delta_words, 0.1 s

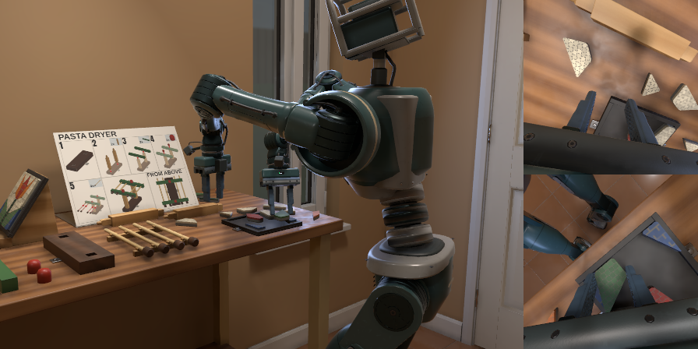R 58 357 1437, 6 95 -30, -98 -1 -22, 43. L -144 322 1479, 0 100 0, 64 0 77, 43. Base. Camera 405, 0 17 99, 100 0 0

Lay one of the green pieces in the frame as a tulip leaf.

R down 8 near 1 close 8 L right 0 B500500500
